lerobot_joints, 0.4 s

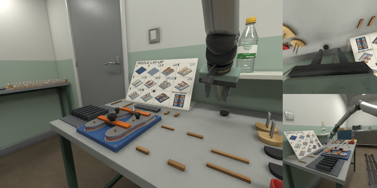R joints 34 51 24 86 -10 16 -9, 723 -180 98, 54 5 -84, 7 99 11, 48. Torso joints 510. Base. Camera 169 -235 222, 78 58 -22, 59 -81 -3
{"j1.pos": 34.2, "j2.pos": 50.8, "j3.pos": 23.7, "j4.pos": 85.7, "j5.pos": -10.1, "j6.pos": 16.3, "j7.pos": -8.6, "grip.pos": 44, "t1.pos": 510.2, "forward.pos": 0.0, "left.pos": 0.0, "turn_left.pos": 0.0}

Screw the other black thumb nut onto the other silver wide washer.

{"j1.pos": 36.3, "j2.pos": 63.3, "j3.pos": 28.7, "j4.pos": 71.6, "j5.pos": -16.5, "j6.pos": 17.8, "j7.pos": -22.0, "grip.pos": 44, "t1.pos": 510.2, "forward.pos": 0.0, "left.pos": 0.1, "turn_left.pos": 0.0}
